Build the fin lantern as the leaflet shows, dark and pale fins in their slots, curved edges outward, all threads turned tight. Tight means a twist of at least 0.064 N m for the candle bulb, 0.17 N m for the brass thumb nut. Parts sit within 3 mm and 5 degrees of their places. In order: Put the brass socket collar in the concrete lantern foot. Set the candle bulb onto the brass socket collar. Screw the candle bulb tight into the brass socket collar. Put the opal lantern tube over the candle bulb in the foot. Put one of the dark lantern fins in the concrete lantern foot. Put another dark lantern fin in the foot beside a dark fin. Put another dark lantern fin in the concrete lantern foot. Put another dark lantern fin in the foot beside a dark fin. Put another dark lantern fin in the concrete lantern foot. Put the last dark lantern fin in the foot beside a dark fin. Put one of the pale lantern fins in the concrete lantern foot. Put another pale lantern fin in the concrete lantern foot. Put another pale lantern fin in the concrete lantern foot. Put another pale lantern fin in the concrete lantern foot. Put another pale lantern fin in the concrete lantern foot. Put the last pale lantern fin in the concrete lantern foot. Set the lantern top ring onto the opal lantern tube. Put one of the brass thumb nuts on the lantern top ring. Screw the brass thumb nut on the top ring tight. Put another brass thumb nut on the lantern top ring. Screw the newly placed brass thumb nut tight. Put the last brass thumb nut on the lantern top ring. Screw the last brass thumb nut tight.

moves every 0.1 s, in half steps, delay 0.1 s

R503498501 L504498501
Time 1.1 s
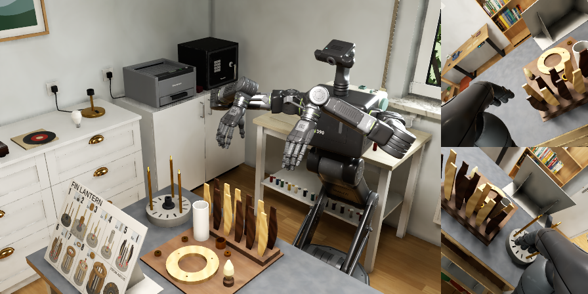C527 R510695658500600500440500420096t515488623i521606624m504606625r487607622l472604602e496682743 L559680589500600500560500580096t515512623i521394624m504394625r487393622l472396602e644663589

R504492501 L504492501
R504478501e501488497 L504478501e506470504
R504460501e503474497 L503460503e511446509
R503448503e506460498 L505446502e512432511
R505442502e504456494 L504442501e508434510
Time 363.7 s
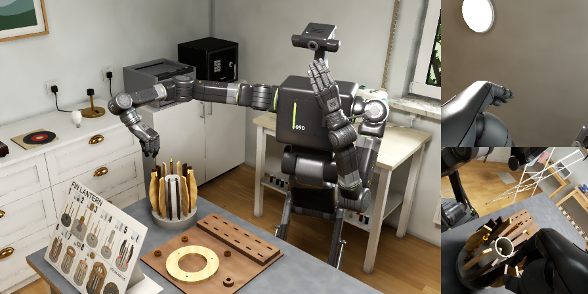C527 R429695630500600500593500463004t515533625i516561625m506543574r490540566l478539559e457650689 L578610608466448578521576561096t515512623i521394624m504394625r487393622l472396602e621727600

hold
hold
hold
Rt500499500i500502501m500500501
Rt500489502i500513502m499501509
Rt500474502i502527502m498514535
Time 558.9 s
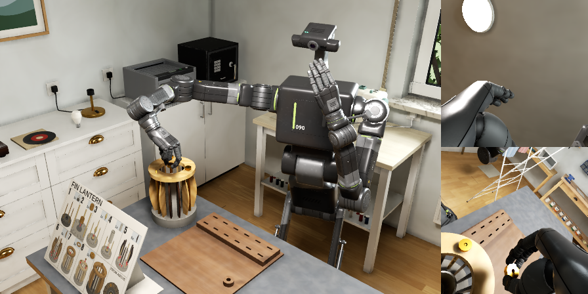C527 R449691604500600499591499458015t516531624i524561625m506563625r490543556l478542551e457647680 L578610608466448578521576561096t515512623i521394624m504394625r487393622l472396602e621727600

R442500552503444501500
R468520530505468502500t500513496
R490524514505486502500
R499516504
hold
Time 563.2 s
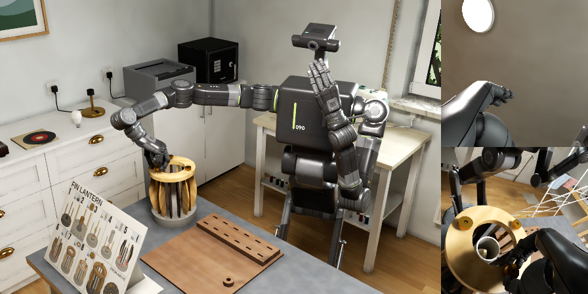C527 R437701615500600500600500496015t515531624i524560625m506563625r490543556l478542551e457650672 L578610608466448578521576561096t515512623i521394624m504394625r487393622l472396602e621727600

hold
R501500502
hold
R503502503
hold
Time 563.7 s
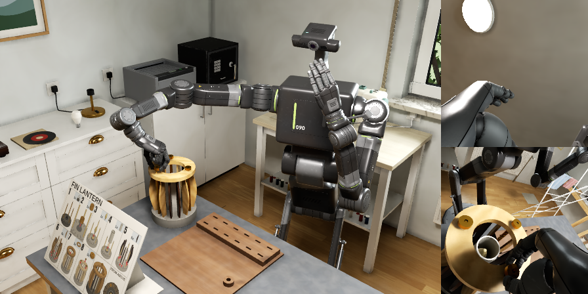C527 R437701615500600500600500496015t515531624i524560625m506563625r490543556l478542551e457650672 L578610608466448578521576561096t515512623i521394624m504394625r487393622l472396602e621727600

hold
hold
R501500502
R501498502
R500496500
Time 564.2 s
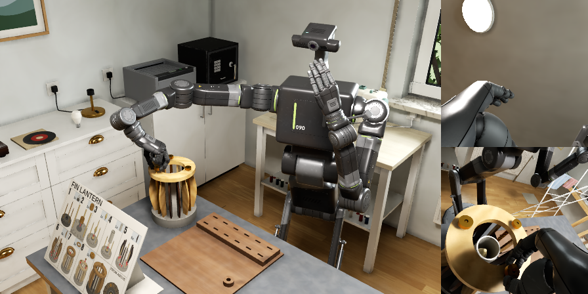C527 R437701615500600500600500496015t515531624i524560625m506563625r490543556l478542551e457650672 L578610608466448578521576561096t515512623i521394624m504394625r487393622l472396602e621727600

R499498498
hold
R501498502
R501498504
R502498506
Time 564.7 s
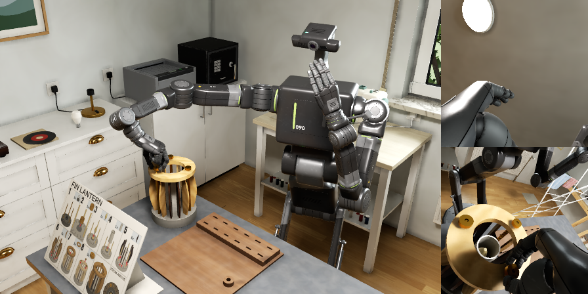C527 R436701615500600500600500496015t515531624i524560625m506563625r490543556l478542551e457650671 L578610608466448578521576561096t515512623i521394624m504394625r487393622l472396602e621727600

R504498505
R506496504
R506496504
R508498504
R510498503
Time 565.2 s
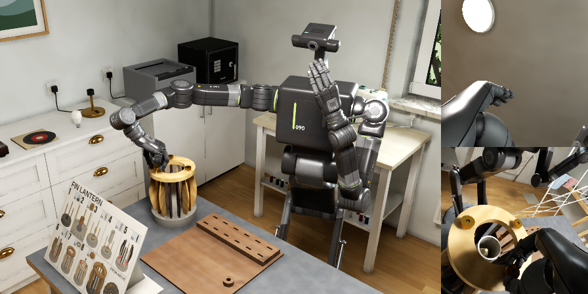C527 R437701616500600500600500496015t515531624i524560625m506563625r490543556l478542551e457650673 L578610608466448578521576561096t515512623i521394624m504394625r487393622l472396602e621727600

hold
R506498500
R505498496
R505498496
R504498494e502492493
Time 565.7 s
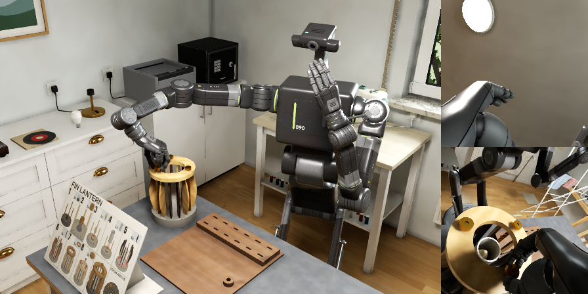C527 R437701615500600500600500496015t515531624i524560625m506563625r490543556l478542551e457650673 L578610608466448578521576561096t515512623i521394624m504394625r487393622l472396602e621727600

R502500495
R501498496
R499500498
R497500499
hold
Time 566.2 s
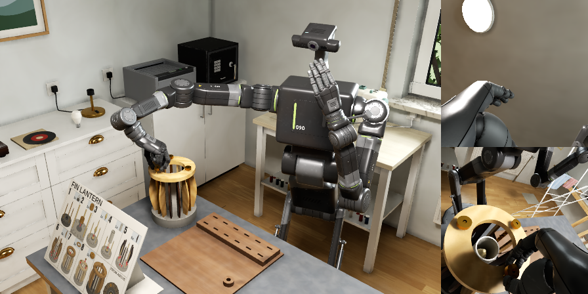C527 R437701614500600500600500496015t515531624i524560625m506563625r490543556l478542551e458649672 L578610608466448578521576561096t515512623i521394624m504394625r487393622l472396602e621727600

R496500501
R499500504
R502502506
R504502505
R503504503
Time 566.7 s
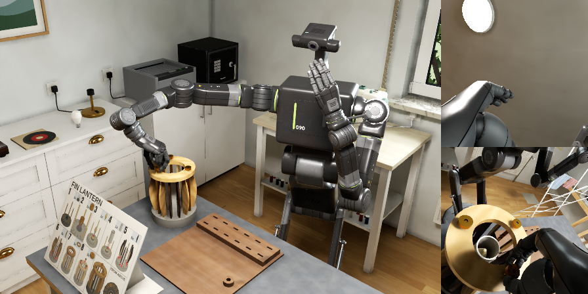C527 R437701615500600500600500496015t514531624i524560625m506563625r490543556l478542551e458649672 L578610608466448578521576561096t515512623i521394624m504394625r487393622l472396602e621727600

hold
hold
R503486503
R503470503
R503460501t503513496m501492497
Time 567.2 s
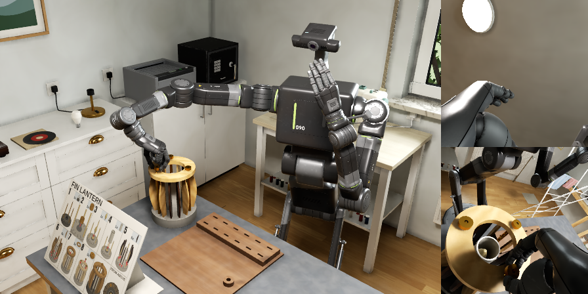C527 R437700615500600500600500496015t514531624i524560625m506563625r490543556l478542551e457649672 L578610608466448578521576561096t515512623i521394624m504394625r487393622l472396602e621727600

R503460501
R504472501
hold
hold
hold
R499512498
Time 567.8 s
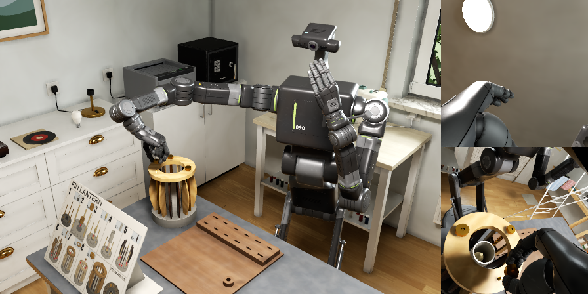C527 R437694615500600500600500496015t516531624i524560625m507563625r490543556l478542551e458647672 L578610608466448578521576561096t515512623i521394624m504394625r487393622l472396602e621727600

R497528497
R499532498
R500526500
R503518501
R503512501
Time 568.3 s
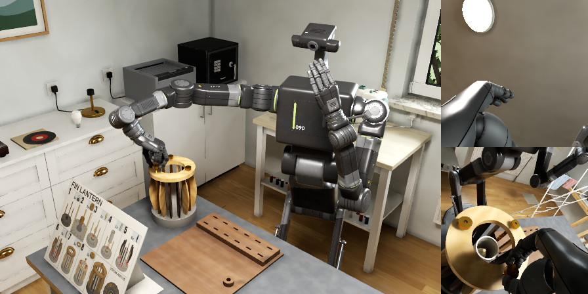C527 R436700615500600500600500496015t516531624i524560625m507563625r490543556l478542551e458650671 L578610608466448578521576561096t515512623i521394624m504394625r487393622l472396602e621727600

hold
hold
hold
R503502501
R503506501
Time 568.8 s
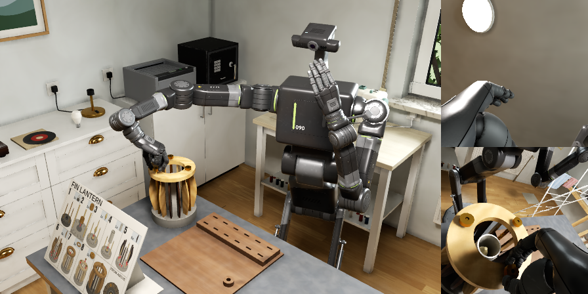C527 R436702615500600500600500496015t516531624i524560625m507563625r490543556l478542551e458650671 L578610608466448578521576561096t515512623i521394624m504394625r487393622l472396602e621727600

hold
R503500501
Rt500514496m499493497
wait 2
R504500501500530500500e498496530
R504500501500564500500
R505500502498596501500
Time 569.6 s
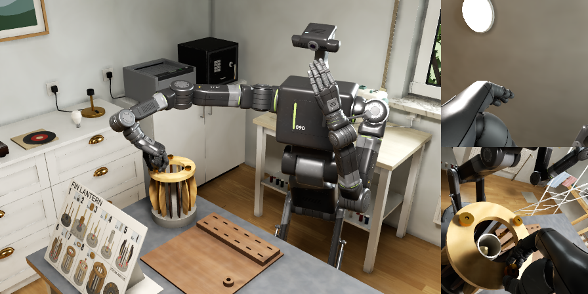C527 R436703615500600500599500483015t516531624i524560625m506563625r490543556l478542551e457650677 L578610608466447578521576561096t515512623i521394624m504394625r487393622l472396602e621727600

R504500501498612501500
R506500500500620500500
R506500498500620500500
R505500496498610501500
R505500496498602501500
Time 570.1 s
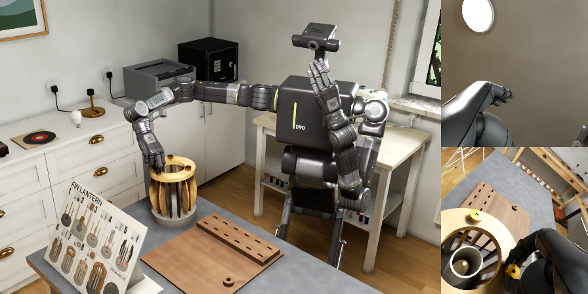C527 R437703615500600501550501414015t514531624i524560625m506563625r490543556l478542551e459655700 L578610608466448578521576561096t515512623i521394624m504394625r487393622l472396602e621727600

R503500497498598501500
R503500497498594501500
R502500495498592501500t503514496
R502500495500592500500
R501500496500594500500
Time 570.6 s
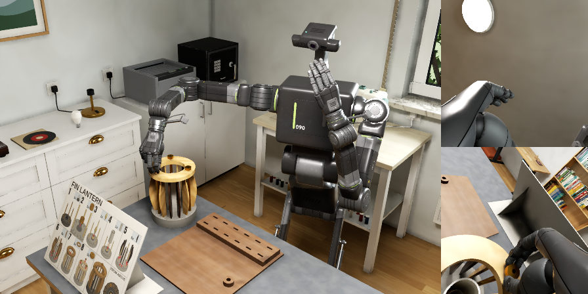C527 R437703614500600500469500405015t514531624i524559625m506563625r490543556l478542551e462658712 L578610608466448578521576561096t515512623i521394624m504394625r487393622l472396602e621727600

R501500496500598500500
R501500496500604500500
R501500496500614500500e477470421 Le499500498
R499500496501620502500
R497498499503622501500
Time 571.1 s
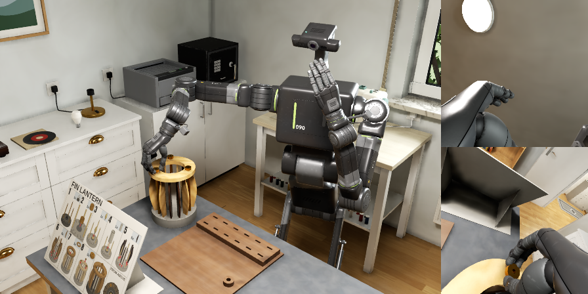C527 R436703613501600499407501463015t514531624i524559625m506564625r490543556l478542551e459655702 L578610608466448578521576561096t515512623i521394624m504394625r487393622l472396602e621727600

R499500498503610501500
R499498498503592501500t503511497i499496499m500494498
R500498500503556501500t501504499i500498499m500498499
Rt500499500i500501500m500501500
R502498499t500499500m500501500
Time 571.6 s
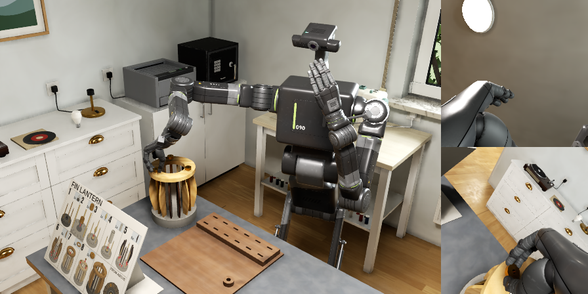C527 R436703613500600500410500544016t514531624i524559625m506564625r490543556l478542551e457650681 L578610608466448578521576561096t515512623i521394624m504394625r487393622l472396602e621727600

Rt501499500i500502500m500502500
R504498499500500500500t501498500i500503500m500502500
Rt501495500i500507500m500505500r500499501l500500501
Rt500495500i500508500m500505500r500498504l500498504
Rt500496500m500503500l500499503
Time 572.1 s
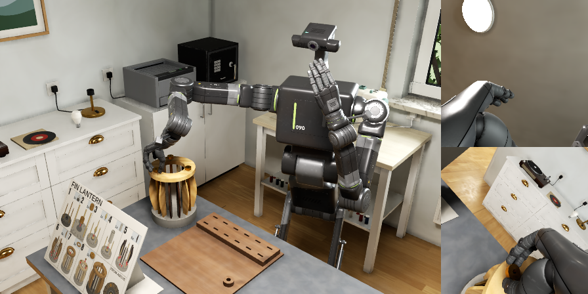C527 R436703613500600500411500546025t515526624i524565625m506568625r490542556l478542551e457650680 L578610608466448578521576561096t515512623i521394624m504394625r487393622l472396602e621727600

Rr500498507l501498505
R503498501500496500500i500502500l501500503
R503498503500472500500r500500504l500500503e500500525
R504498505500442500500r500500502l500500502
R504496507500410500500r500500502
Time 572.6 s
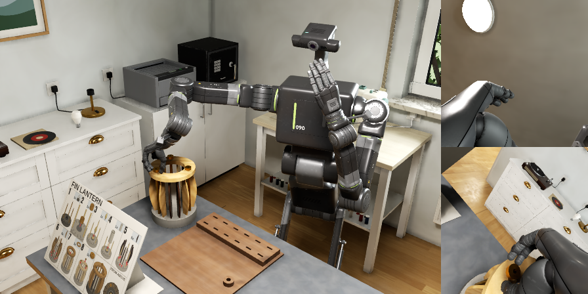C527 R436703613500600500406500534032t515523624i524570625m506570625r490540564l478540557e457650685 L578610608466447578521576561096t515512623i521394624m504394625r487393622l472396602e621727600

R504496505500390500500l500500502
R503496503498382501500l500500501
R504496501498382501500
R504496501498390501500l501499501
R502496499498398501500
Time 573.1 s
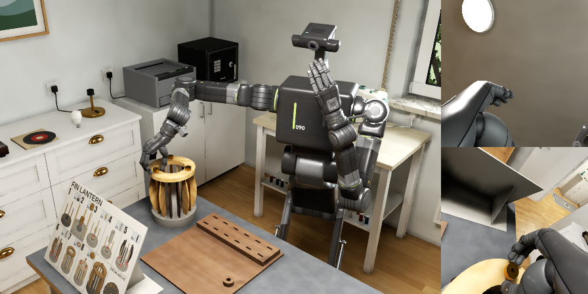C527 R436703614500600501418501443032t515523624i524570625m506570625r490540565l478540559e461657708 L578610608466448578521576561096t515512623i521394624m504394625r487393622l472396602e621727600

R502498499497404499500
R500498500497406499500
R499496498497408499500
R499496498498410501500
R502498499500408500500
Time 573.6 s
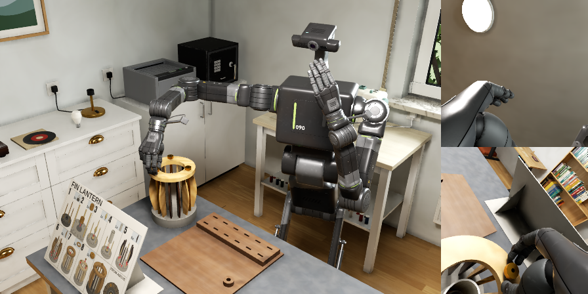C527 R436703614500600500480500402032t515523624i524570625m506570625r491540566l479539560e462658712 L578610608466448578521576561096t515512623i521394624m504394625r487393622l472396602e621727600

R502498499500404500500
R502498499500396500500e480472424 Le500500500
R502498499500388500500
R499494498498382501500
R502498499500378500500
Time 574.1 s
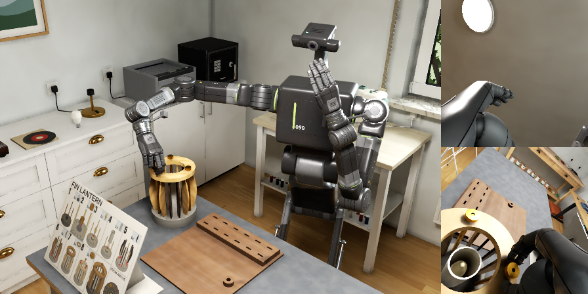C527 R436703614499600500570500428032t515523624i524570625m506570625r491540566l479539560e457652690 L578610608466448578521576561096t515512623i521394624m504394625r487393622l472396602e621727600

R504498499500390500500
R504498499502408499500t500502500e507486398
R504498501503442501500t500505500i500497500m500496500
R503496501503474501500
Rt500504500
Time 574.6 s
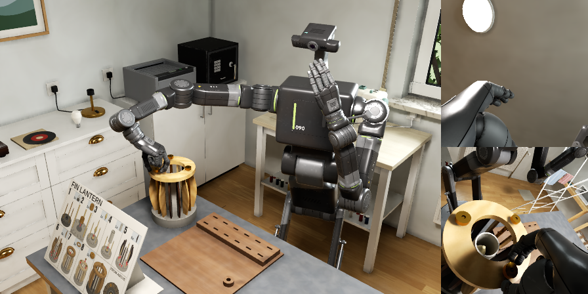C527 R436703614500600499600500495030t515525624i524570625m506569625r490540566l479539560e458650671 L578610607466447578521576561096t515512623i521394624m504394625r487393622l472396602e621727600

Rt500504500i500497500m500496500
Rt500504500m500496500
Rt500504500i500497500m500496500
Rt500499500i500497500m500501500
Ri500497501
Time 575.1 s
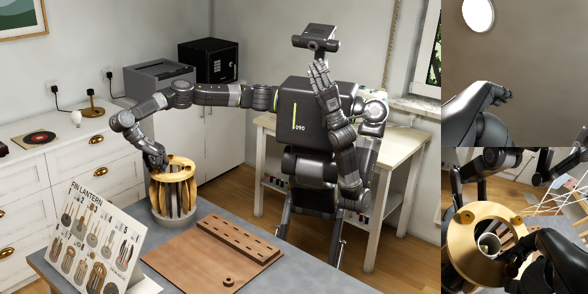C527 R436703614500600500600500497020t515530625i524565625m506564625r491540566l479539560e458650670 L578610608466448578521576561096t515512623i521394624m504394625r487393622l472396602e621727600

Ri500497500
Rt501506499i499500500m500498500
Rt501511498i499498499m500495499r500501498l500500498
R503498501t501512497m500494498r500500497
R504498501500524500500i500495498l501500497
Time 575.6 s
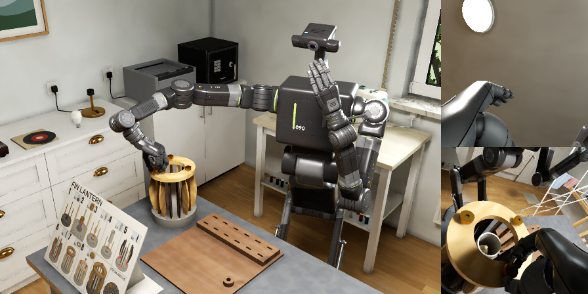C527 R436703614500600500600500497018t515531624i523564625m506563625r491541565l479539559e458650670 L578610608466448578521576561096t515512623i521394624m504394625r487393622l472396602e621727600

R504498501500556500500r499500497
R505498502498588501500t501512497m499495499r499500497l501501497
R505496502498610501500
R505496502500620500500t502513497i499495499r500500497l500500498
R504498501500620500500t503515496i499494499m500494498l500500498
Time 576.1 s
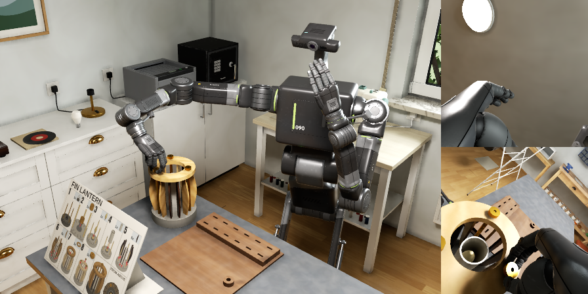C527 R436703614499600501578501437017t514531624i524563625m506562625r490540560l479540555e457652687 L578610608466448578521576561096t515512623i521394624m504394625r487393622l472396602e621727600

R506498498498612501500r500501497l500500498
R506498498498604501500l500501498
R506498498498596501500r500501498l500501498
R503498497498594501500
R503498497498592501500
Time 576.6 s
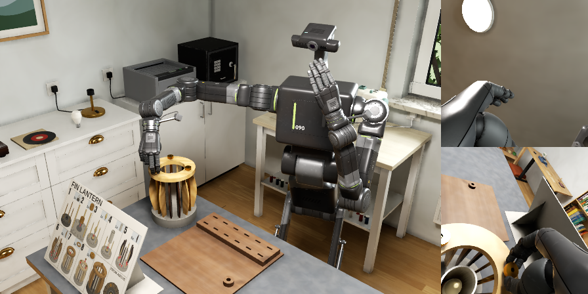C527 R436703614500600501496501400016t513531624i524563625m506562625r490541557l478540552e461658709 L578610608466448578521576561096t515512623i521394624m504394625r487393622l472396602e621727600

R503498497500592500500r500501499l500501499
R503498497501594502500
R502498495501596502500
R502498495501602502500t505514496r499501500
R501498496501612502500e476470426 Le499500503
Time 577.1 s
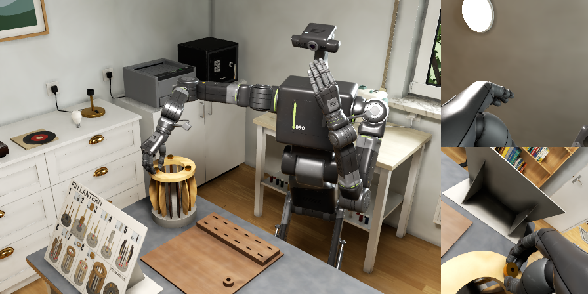C527 R436703614501600500424500435016t513531624i524563625m506563625r490542556l478542551e462658710 L578610608466448578521576561096t515512623i521394624m504394625r487393622l472396602e621727600

R501498496503618501500
R499496496503622501500
R501498496503612501500
R499496496503596501500e495474406
R499496496503564501500
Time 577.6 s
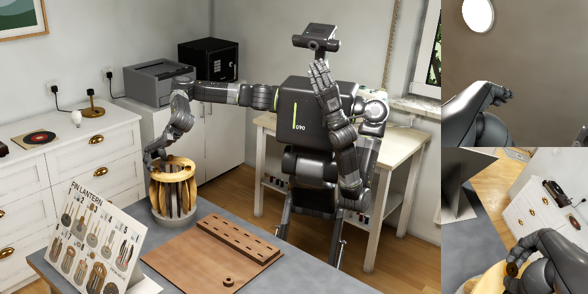C527 R436703614500600499404501528016t514531624i524563625m506562625r489543556l478542551e457651688 L578610608466447578521576561096t515512623i521394624m504394625r487393622l472396602e621727600

hold
hold
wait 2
Rt503510497i499496498m500496498
Rt501502500i500499500m500499500
Rt500499500i500501500m500501500
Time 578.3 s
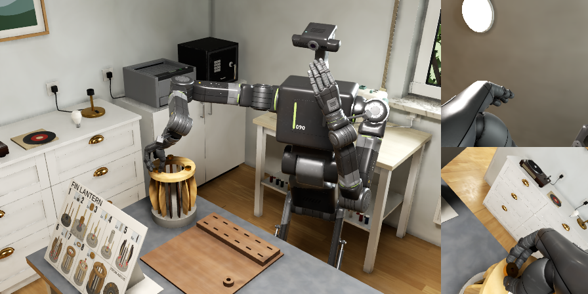C527 R436703614500600499411500546017t514531624i524563625m506562625r489543556l478542551e457649681 L578610608466448578521576561096t515512623i521394624m504394625r487393622l472396602e621727600

Rt500499500i500502500m500502500
Rt501499500i500502500m500502500
Rt501498500i500503500m500503500
Rt501494500i500506501m500506500r500499502l500499501
Rt501493499i500504500m500506500r500499504l501497503
Rt501496500i500503500m500504500l501498505
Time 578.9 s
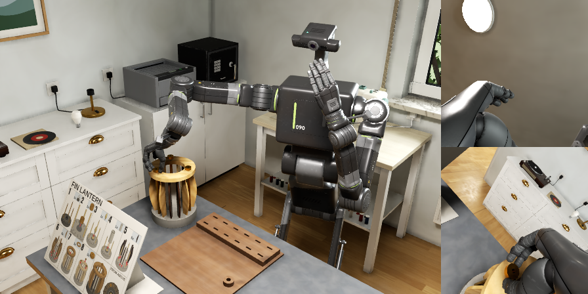C527 R436703613500600500411500546025t514527625i524567625m506567625r489542556l478541551e457649680 L578610608466448578521576561096t515512623i521394624m504394625r487393622l472396602e621727600

Rm500501500r500499506
R503498501500492500500
R503498501500464500500t500501500r500499505l500501503
R503498501500432500500r500500502
R505496502500402500500r500500502l500500502
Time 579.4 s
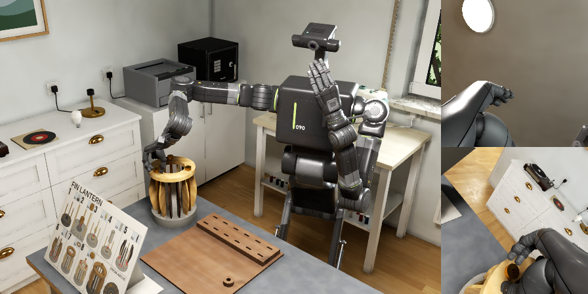C527 R436703613500600500407500537033t515523625i524570625m506571625r490541564l478539556e457649683 L578610608466447578521576561096t515512623i521394624m504394625r487393622l472396602e621727600

R505496502500386500500
R503496503498380501500l501500501
R503496501498384501500l501500501
R502496499498390501500
R504496499498398501500l500499501
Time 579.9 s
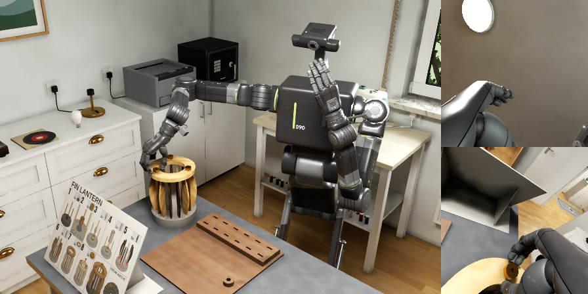C527 R436703614501600501415501447032t515523625i524570625m506571625r490541566l479540559e460656706 L578610608466448578521576561096t515512623i521394624m504394625r487393622l472396602e621727600

R502498499498406501500
R502498499497408499500
R499496498497408499500
R499496498497408499500
R502498499500406500500
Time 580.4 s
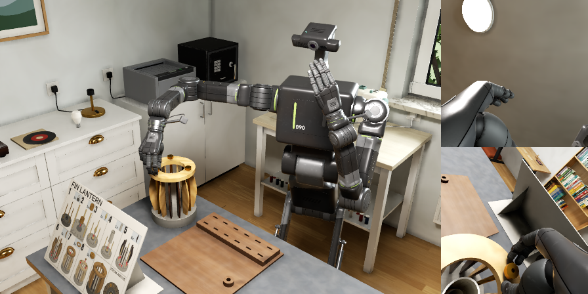C527 R436703614500600501485501401032t515523625i524570625m506571625r490540566l478539560e462658711 L578610608466448578521576561096t515512623i521394624m504394625r487393622l472396602e621727600

R502498499500402500500
R502498499500394500500e478470419 Le497500499
R502498499498386501500
R499492498498380501500
R504498499500380500500
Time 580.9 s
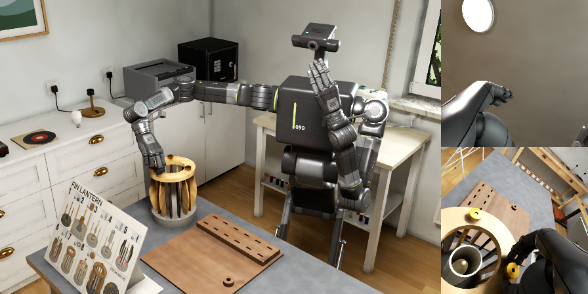C527 R436703614499600500574500433032t515523625i524570625m506571625r490540566l478539560e457652689 L578610608466448578521576561096t515512623i521394624m504394625r487393622l472396602e621727600

R504498499502394499500
R504500499502416499500t500504500i500497500m500497500e508488406
R503498501503450501500t500506500i500495500m500495500
Ri500495500m500495500
Rt500505500i500495500m500495500
